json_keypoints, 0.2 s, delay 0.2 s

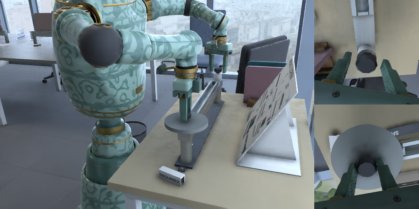R 402 -198 177, -1 -1 -100, -1 100 -1, 35. L 401 322 174, -1 0 -100, -95 30 1, 54. Base. Camera 644 -1009 559, -35 85 -38, 93 37 -4
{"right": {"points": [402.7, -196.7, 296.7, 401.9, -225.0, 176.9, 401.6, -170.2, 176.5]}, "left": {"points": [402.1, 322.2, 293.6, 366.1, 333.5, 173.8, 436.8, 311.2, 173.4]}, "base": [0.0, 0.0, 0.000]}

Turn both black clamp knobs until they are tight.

{"right": {"points": [402.6, -196.7, 296.8, 401.6, -207.6, 176.9, 401.5, -187.6, 176.7]}, "left": {"points": [401.8, 322.2, 294.4, 379.9, 329.1, 174.5, 422.5, 315.7, 174.2]}, "base": [0.0, 0.1, 0.000]}
